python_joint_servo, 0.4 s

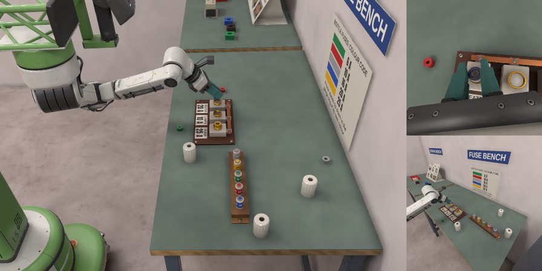R joints -102 52 87 125 141 74 -27, 769 339 80, 66 15 -73, 22 -97 0, 23. Torso joints 393. Base. Camera 722 -827 871, -1 76 -65, 100 -2 -4
arm.servo_j([-1.786, 0.916, 1.526, 2.179, 2.455, 1.289, -0.477])
arm.gripper.move(0.023)
torso.move(0.393)
base.move(0.000, 0.000, 0.000)

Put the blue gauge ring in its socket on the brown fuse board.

arm.servo_j([-1.790, 0.908, 1.534, 2.174, 2.462, 1.283, -0.472])
arm.gripper.move(0.015)
